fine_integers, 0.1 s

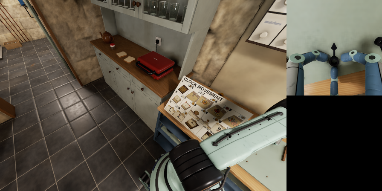R -279 -630 809, 1 0 -100, 67 -75 0, 33, tips 0 -25 132, 22 13 132, -21 12 132. Base. Camera 32 160 1529, 51 -42 -75, -64 -77 0
-27892,-63044,80919,-29338,-11201,-99,3346,0,-2458,13239,2162,1253,13225,-2134,1227,13211,0,0,0

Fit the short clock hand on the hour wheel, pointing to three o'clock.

-27861,-63006,80926,-29339,-11193,-123,3421,0,-2469,13274,2138,1237,13311,-2123,1279,13269,-1,6,-2
